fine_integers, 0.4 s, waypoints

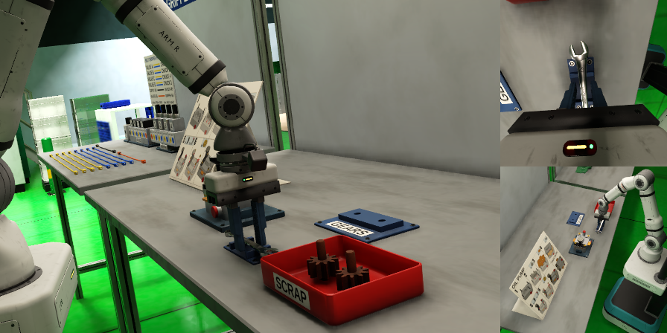R 488 -70 24, 0 0 -100, -97 -25 0, 27. Camera 355 -971 301, 16 97 -17, 97 -18 -13
48755,-6956,2370,-24844,19228,59,2700

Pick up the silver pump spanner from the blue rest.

48766,-6952,2449,-24843,19230,61,145
